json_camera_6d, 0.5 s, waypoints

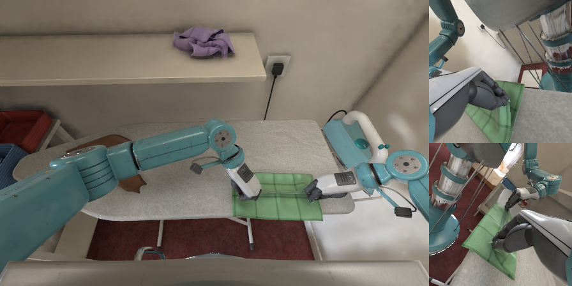R 288 159 561, -15 56 82, -99 -15 -9, 0, tips 15 41 125, 21 49 125, 8 48 126. L 82 156 562, 1 58 81, -77 -52 37, 0, tips 12 -42 124, 21 -46 124, 4 -50 126. Base. Head 0 54. Camera 1462, 0 -58 -81
{"right": {"position": [0.288, 0.159, 0.561], "rotation": [-0.073, 0.818, -0.571, -0.985, -0.148, -0.086], "gripper": 0.000, "thumb": [0.015, 0.041, 0.125], "index": [0.021, 0.049, 0.125], "middle": [0.008, 0.048, 0.126]}, "left": {"position": [0.082, 0.156, 0.562], "rotation": [-0.637, 0.629, -0.445, -0.771, -0.516, 0.374], "gripper": 0.000, "thumb": [0.012, -0.042, 0.124], "index": [0.021, -0.046, 0.124], "middle": [0.004, -0.050, 0.126]}, "base": [0.000, 0.000, 0.000], "head": [-0.001, 0.950]}

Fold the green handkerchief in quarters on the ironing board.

{"right": {"position": [0.289, 0.171, 0.567], "rotation": [-0.078, 0.812, -0.578, -0.986, -0.150, -0.077], "gripper": 0.000, "thumb": [0.019, 0.074, 0.108], "index": [0.018, 0.029, 0.114], "middle": [0.005, 0.037, 0.119]}, "left": {"position": [0.080, 0.166, 0.568], "rotation": [-0.653, 0.614, -0.443, -0.758, -0.530, 0.381], "gripper": 0.000, "thumb": [0.019, -0.074, 0.108], "index": [0.019, -0.027, 0.114], "middle": [0.005, -0.039, 0.119]}, "base": [0.000, 0.000, 0.000], "head": [-0.001, 0.950]}
